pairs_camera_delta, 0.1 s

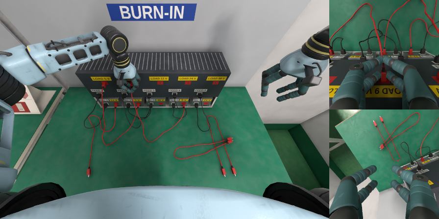R 347 -59 400, 0 55 84, -91 -35 23, 29, tips 19 -23 131, 19 22 131, -19 22 131, -19 -23 131. L -157 -102 582, 1 53 85, -100 -1 1, 0, tips 19 3 129, 19 -6 130, -19 -11 130, -19 10 130. Base. Head 0 57. Camera 651, 0 -55 -83

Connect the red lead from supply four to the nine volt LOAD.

R: position x=+0 y=-1 z=+1 rotation rx=-0.1 ry=+0.0 rz=+0.0 index index_x=+0 index_y=+0 index_z=+0 middle middle_x=+0 middle_y=+0 middle_z=+0 ring ring_x=+0 ring_y=+0 ring_z=+0 | L: position x=+0 y=-4 z=+2 rotation rx=+0.5 ry=+0.0 rz=-0.1 thumb thumb_x=+0 thumb_y=-37 thumb_z=-35 index index_x=+0 index_y=+47 index_z=-61 middle middle_x=+0 middle_y=+51 middle_z=-60 ring ring_x=+0 ring_y=-50 ring_z=-60 | base forward=+0 left=+0 turn_left=+0.0
